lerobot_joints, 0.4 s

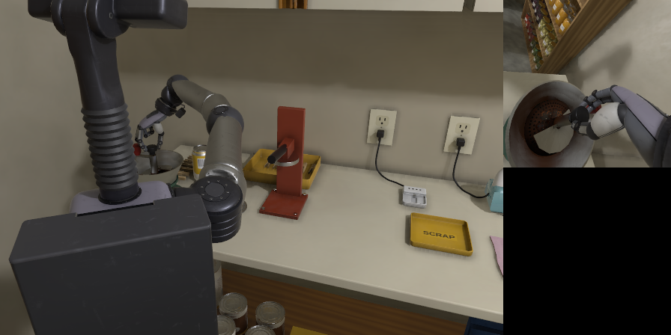R joints 106 23 74 44 -39 -79 -68, 610 -74 186, 0 1 -100, 9 100 1, 24, tips 13 21 104, 21 58 105, 5 58 105, -8 37 47. Torso joints 745. Base. Camera -572 -48 671, 86 -25 -44, -28 -96 -2
{"j1.pos": 106.0, "j2.pos": 23.0, "j3.pos": 73.8, "j4.pos": 44.0, "j5.pos": -38.6, "j6.pos": -78.6, "j7.pos": -67.9, "grip.pos": 30, "thumb_x.pos": 13.5, "thumb_y.pos": 21.2, "thumb_z.pos": 104.2, "index_x.pos": 20.6, "index_y.pos": 58.1, "index_z.pos": 105.2, "middle_x.pos": 4.6, "middle_y.pos": 57.9, "middle_z.pos": 105.1, "ring_x.pos": -8.3, "ring_y.pos": 36.5, "ring_z.pos": 46.5, "t1.pos": 745.2, "forward.pos": 0.0, "left.pos": 0.0, "turn_left.pos": 0.0}

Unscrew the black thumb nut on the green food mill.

{"j1.pos": 108.2, "j2.pos": 26.8, "j3.pos": 71.8, "j4.pos": 52.2, "j5.pos": -40.3, "j6.pos": -71.3, "j7.pos": -58.9, "grip.pos": 39, "thumb_x.pos": 13.9, "thumb_y.pos": 17.2, "thumb_z.pos": 104.5, "index_x.pos": 20.2, "index_y.pos": 62.8, "index_z.pos": 105.4, "middle_x.pos": 4.6, "middle_y.pos": 62.2, "middle_z.pos": 105.5, "ring_x.pos": -8.3, "ring_y.pos": 36.5, "ring_z.pos": 46.4, "t1.pos": 745.4, "forward.pos": 0.0, "left.pos": 0.0, "turn_left.pos": 0.0}
